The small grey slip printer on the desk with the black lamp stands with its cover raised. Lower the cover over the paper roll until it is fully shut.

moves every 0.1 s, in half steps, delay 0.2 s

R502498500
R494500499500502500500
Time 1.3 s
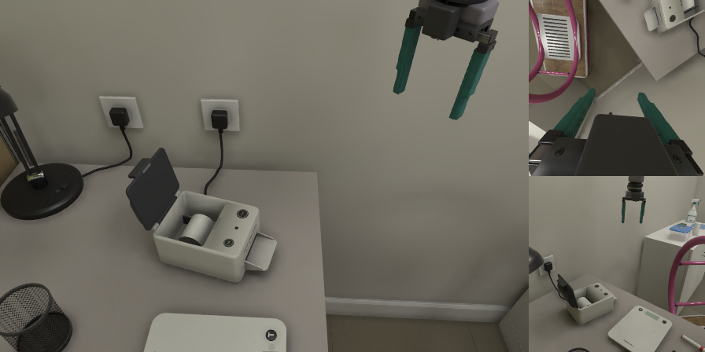C543 R560575372500600500433500574080e573461290

R482502499500506502500
R459506499499512504500
R435512500499520506500
R411516500499526506500
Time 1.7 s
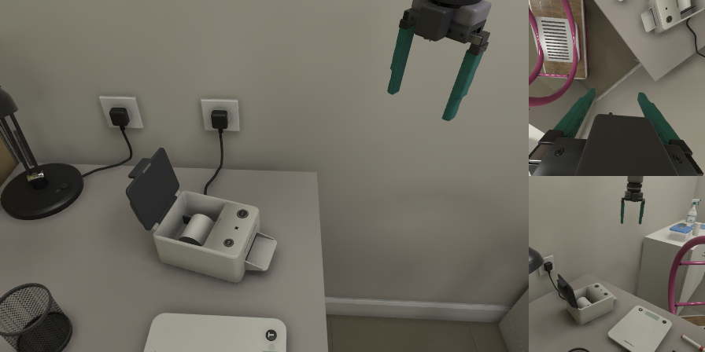C543 R555576372499600500436499577080e571462290

R396514500499528506500
R391516501497530509500
R391516501498532511500
R391514501500532510500
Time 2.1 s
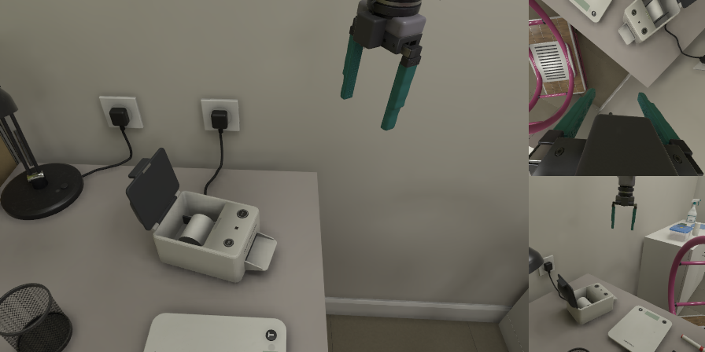C543 R533580372493600499454498589080e561466294

R390514499499532508500
R391516501497532509500
R391516501497530509500
R391516503499530508500
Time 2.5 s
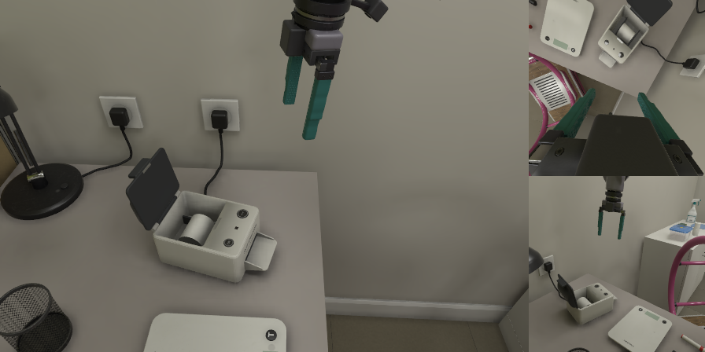C543 R508584373487599500478497597080e549471296

R391518501500532510500
R391520501500532510500
R393520503499532508500
R395522503499530508500
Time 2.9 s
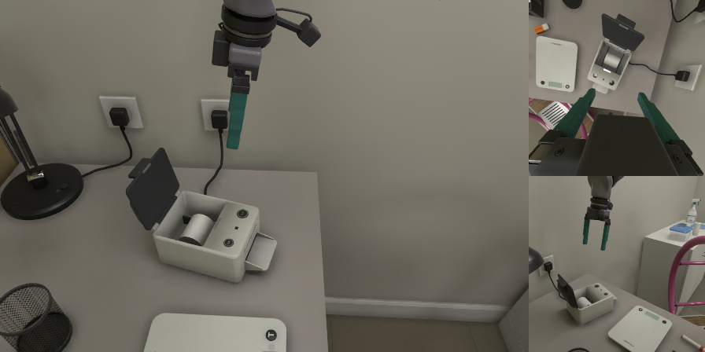C543 R483589374481598503502498600080e536478297

R399524502500528510500
R415522503499524508500
R437518501499518506500
R460512501501512504500
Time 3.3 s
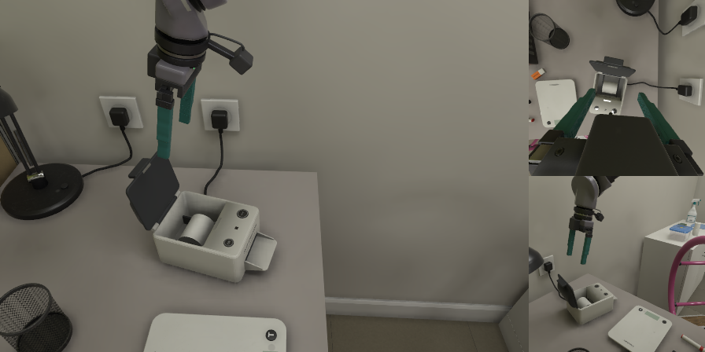C543 R461594375476597506523499597080e523488297

R476506500
R486504499
R494500499
R498498500
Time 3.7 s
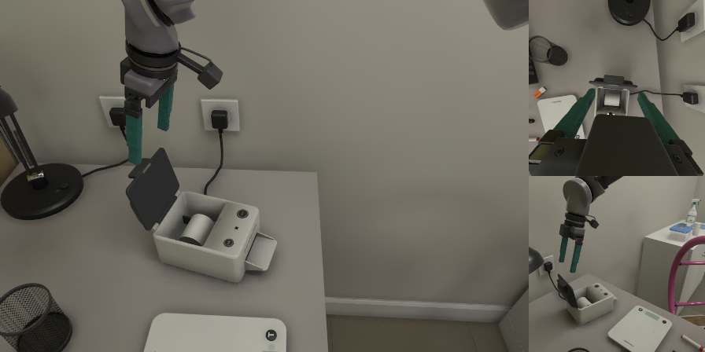C543 R454597375475597508529500596080e518492297

hold
hold
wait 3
R504494497
R506494497
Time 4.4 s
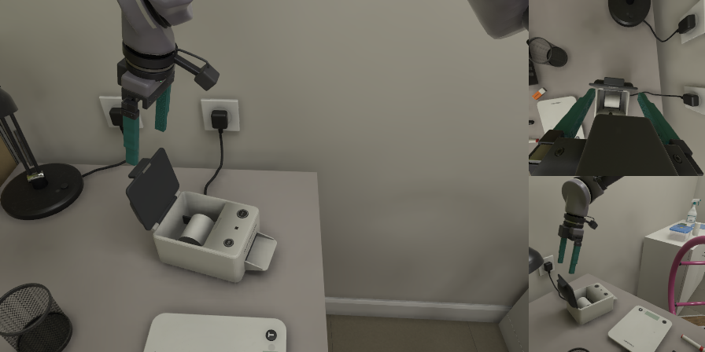C543 R454597375475597508528500596080e518492297

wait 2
R502498500
hold
R498500500
R492504499
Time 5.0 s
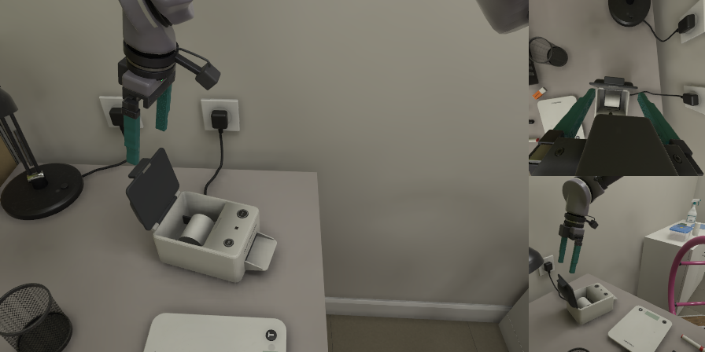C543 R454597375475597508528500596080e518491297

R482514501
R476524502500502500500
R476536500
R480540502
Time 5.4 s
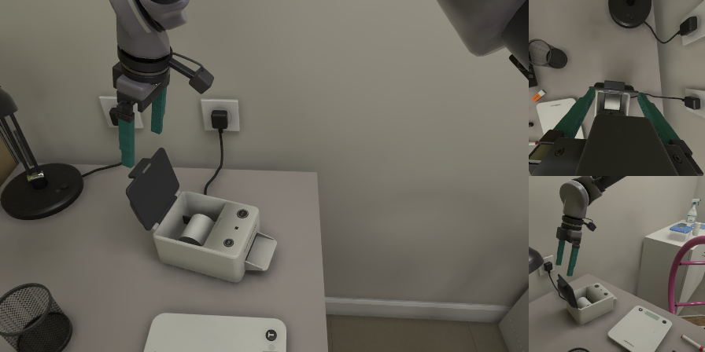C543 R450600375476597507529500596080e516496298

R488542500
R494536499500502502500
R498524498
R502516500
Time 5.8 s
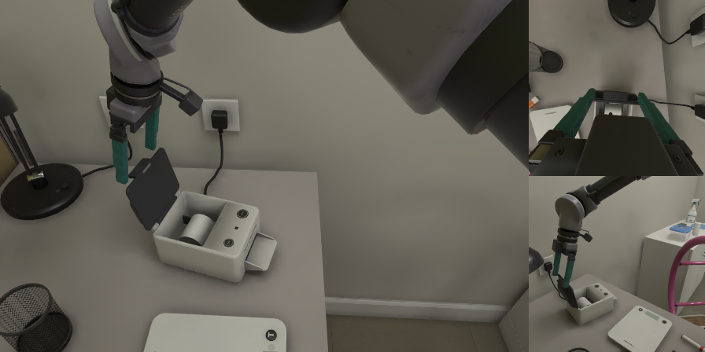C543 R446610375475597508530500595080e513503300

hold
hold
hold
R502496498500500500468
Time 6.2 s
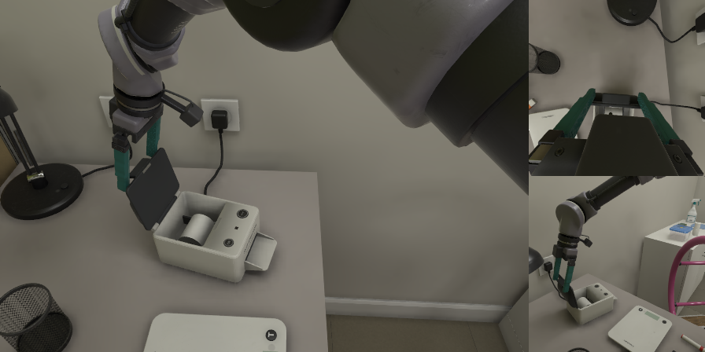C543 R446612375475597508530500595080e512504300

hold
R502498500
hold
hold
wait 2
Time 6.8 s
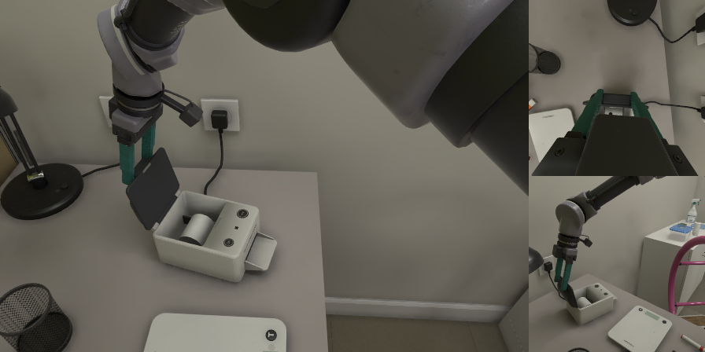C543 R446612375475597508530500595050e512504300

hold
R509494496
R519492494
R533488490500500502500
R546488486
R558494483503500504500
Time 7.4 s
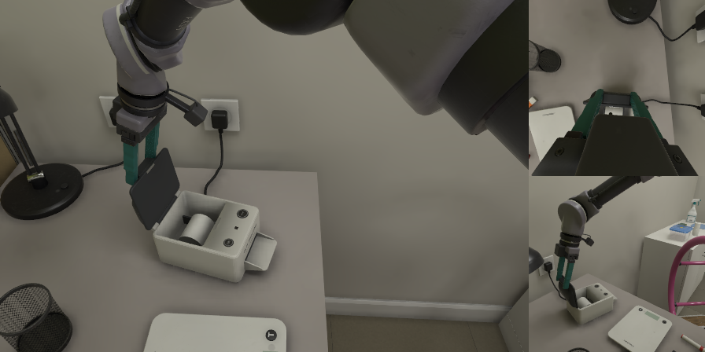C543 R450611374474596508530500595050e515500300

R564500480
R567510480500500502500
R566520480501500504500
R560530481501500504500
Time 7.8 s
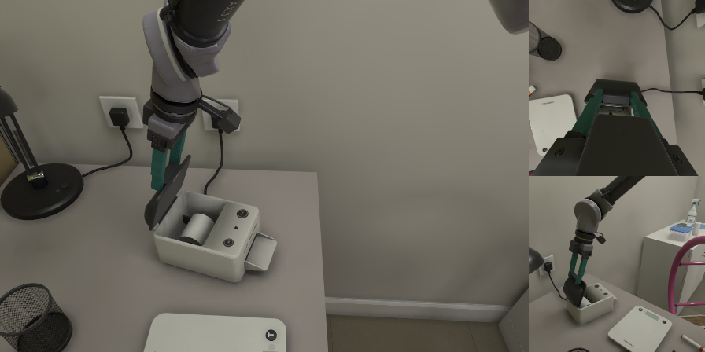C543 R463612370472596509530500596050e524491301

R556538482500500502500
R546540486500500502500
R537542489501500504500
R527540491
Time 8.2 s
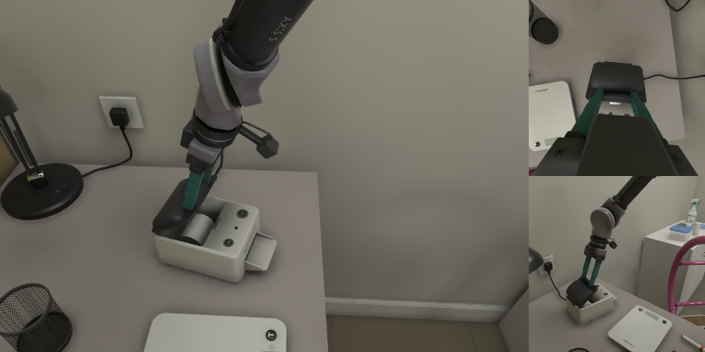C543 R474620367469595510530500595050e533490304

R519534493
R513526496
R511522496500500502500
R508516497
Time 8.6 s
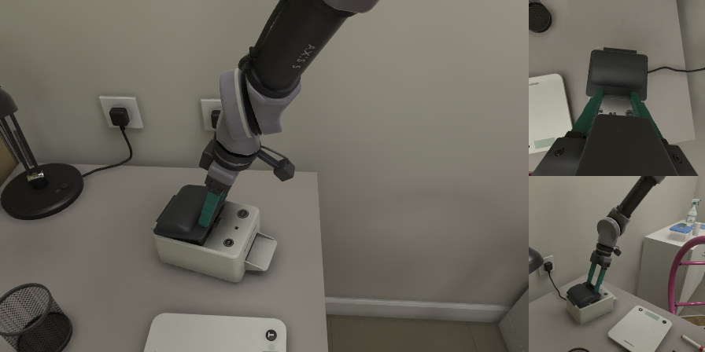C543 R478628366468594510530500595050e536494308

R506512497
hold
hold
hold
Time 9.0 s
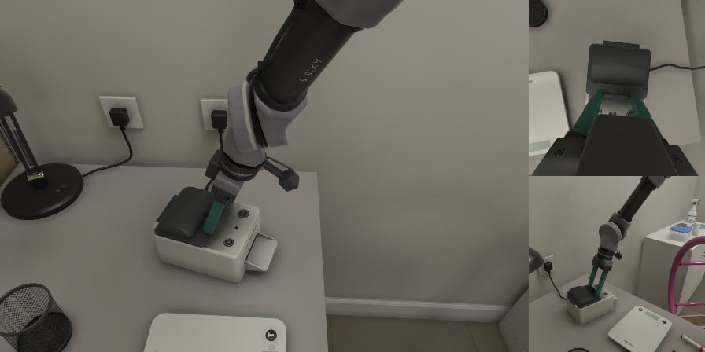C543 R479631365467594511530500595050e538496310

R502498498500500500530
hold
hold
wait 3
R502494500
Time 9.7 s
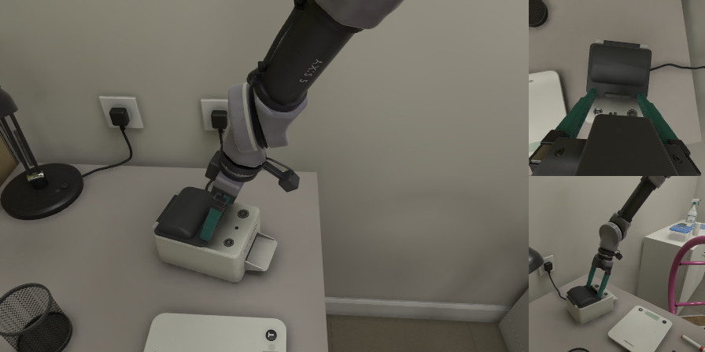C543 R479632365467594511530500595080e538496310

R504486499
R509470496
R515450495
R523434494
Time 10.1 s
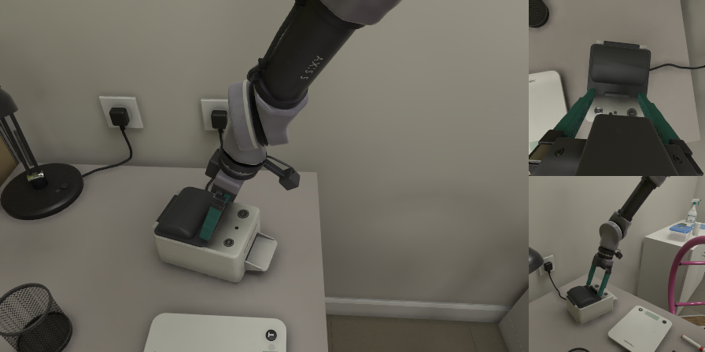C543 R480629365467594511530500595080e538493309

R531422490
R533422490
R533432490
R527450491
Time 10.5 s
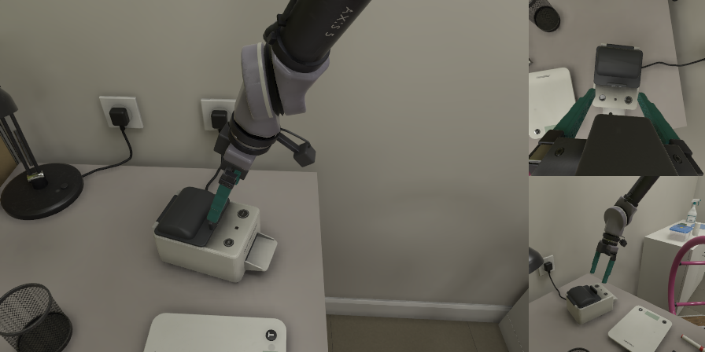C543 R486613363467594511530499595080e544481303

R517466493
R509482496
hold
hold
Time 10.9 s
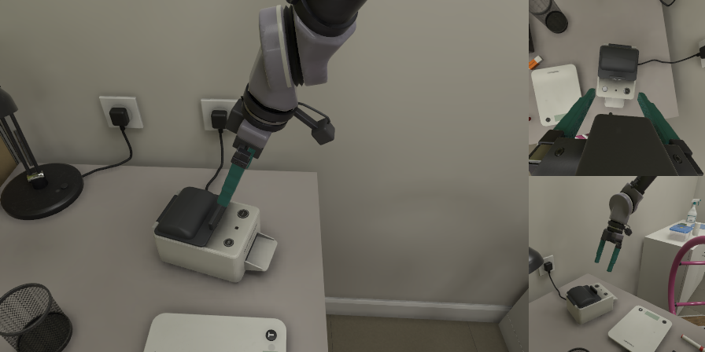C543 R490605362467594511530500595080e547475299

hold
hold
hold
hold
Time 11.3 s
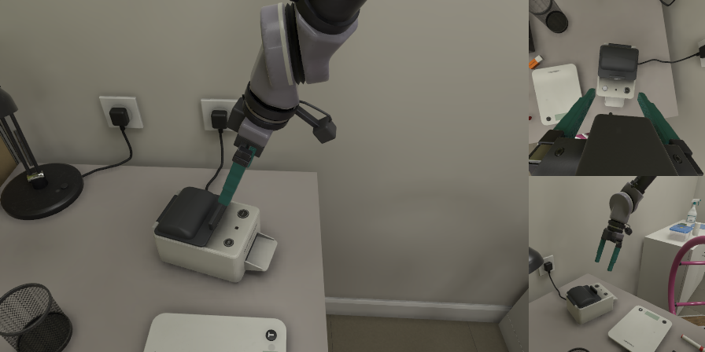C543 R490605362467594511530500595080e547475299

hold
hold
hold
hold
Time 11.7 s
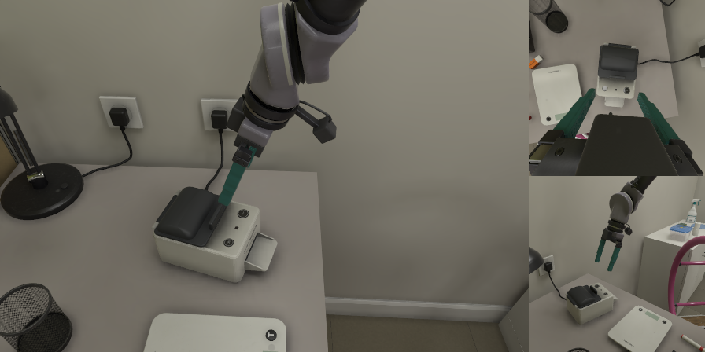C543 R490605362467594511530500595080e547475299

done
